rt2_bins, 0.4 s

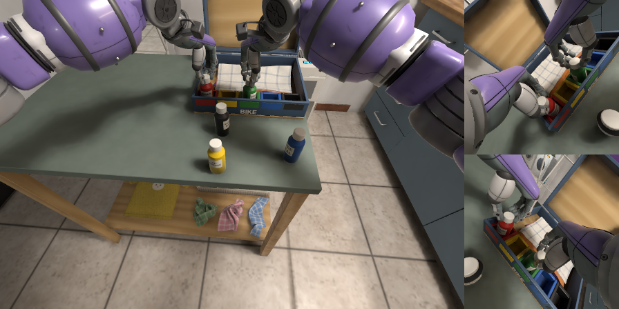R 678 1 103, 0 0 -100, 92 38 0, 18, tips 16 30 124, 22 63 126, 4 63 125, -13 58 122. L 678 121 103, 0 0 -100, -93 37 0, 18, tips 15 -29 124, 22 -62 125, 4 -63 125, -12 -58 121. Base. Head 5 52. Camera 189 7 397, 61 5 -79, 9 -100 0

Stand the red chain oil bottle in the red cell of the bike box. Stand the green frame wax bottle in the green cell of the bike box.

0 128 128 126 128 128 128 209 128 117 131 129 135 130 128 132 130 128 129 128 128 128 126 128 128 128 209 127 139 131 129 122 130 128 123 130 128 128 128 128 128 128 128 128
